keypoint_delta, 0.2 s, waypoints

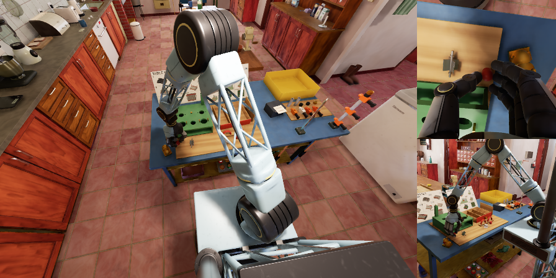R -210 794 539, 1 100 0, -97 1 -25, 21, tips 0 -21 175, 30 18 177, 0 23 178, -30 17 177. Base. Camera 861, 0 82 57, 100 0 0

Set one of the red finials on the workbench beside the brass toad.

R428497528486499487512499515t500504498i500499500m500492498r500500500 B500500500
